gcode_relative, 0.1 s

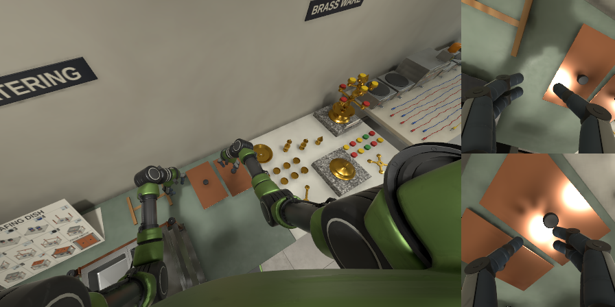R 581 -131 93, 0 0 -100, -48 -88 0, 44, tips 0 -31 145, 12 30 147, -12 30 147. L 500 156 164, -1 0 -100, 55 -84 0, 44, tips 0 31 146, 12 -30 147, -12 -30 147. Base. Camera 100 -17 1026, 51 -13 -85, -25 -97 0

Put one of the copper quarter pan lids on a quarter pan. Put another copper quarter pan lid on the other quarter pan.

T1 G91 G1 X0.1 Y-5.4 Z-1.6 A0.0 B0.1 C-0.4 S43.7
T2 G91 G1 X9.5 Y-25.9 Z-14.5 A0.2 B0.0 C-3.8 S44.7
